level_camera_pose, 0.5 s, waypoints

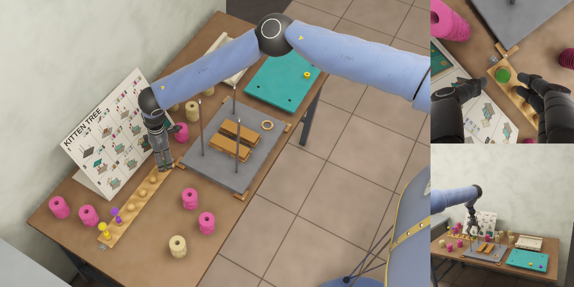R -217 1421 909, 0 100 -1, 31 -1 -95, 59, tips 0 -41 176, 15 40 178, -15 40 178. Base. Camera 1501, -1 83 56, 100 1 0
R446855477500600499531499405059t500500500i500500500m500500500 B500500500

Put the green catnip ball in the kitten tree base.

R446860477500600499532499405059
